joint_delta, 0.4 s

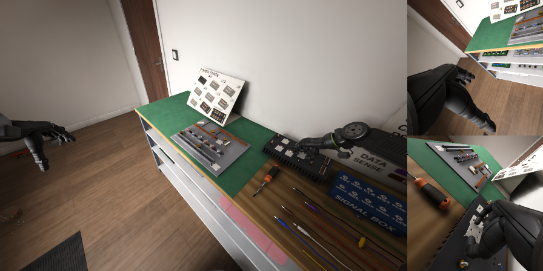R joints 96 84 -109 80 125 -53 -57, 477 -494 78, 0 1 -100, 78 62 0, 15, tips 13 20 92, 15 56 92, 5 38 53, -9 36 47, -18 35 43. L joints 154 85 -127 127 85 -80 42, 425 331 282, 0 0 -100, -100 0 0, 81, tips 13 10 103, 18 -89 104, 3 -90 105, -11 -90 102, -24 -88 86. Torso joints 716. Base. Camera 136 -12 543, 75 -10 -65, -13 -99 0

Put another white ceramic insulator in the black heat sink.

R493489470482528527467485t500506498i501492497m500500500r500499500l500500500 L499501499502498501501500 T502
